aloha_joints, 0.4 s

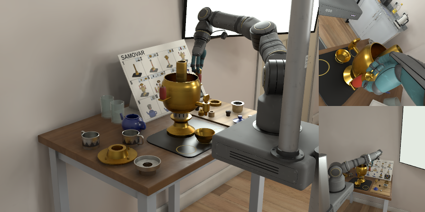R joints -126 -72 -105 48 -32 105 -107, 498 -158 235, 0 0 -100, -25 97 0, 18, tips 13 25 103, 20 55 104, 5 56 104. Torso joints 566. Base. Camera -581 1220 730, 64 -68 -35, -73 -68 -1
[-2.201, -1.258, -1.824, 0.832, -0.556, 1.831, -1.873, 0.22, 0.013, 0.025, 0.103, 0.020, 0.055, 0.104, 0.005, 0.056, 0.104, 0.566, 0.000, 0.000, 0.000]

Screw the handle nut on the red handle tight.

[-1.914, -1.138, -1.814, 1.240, -0.438, 1.396, -1.455, 0.04, 0.013, 0.034, 0.101, 0.019, 0.052, 0.104, 0.005, 0.052, 0.103, 0.565, 0.000, 0.000, 0.000]
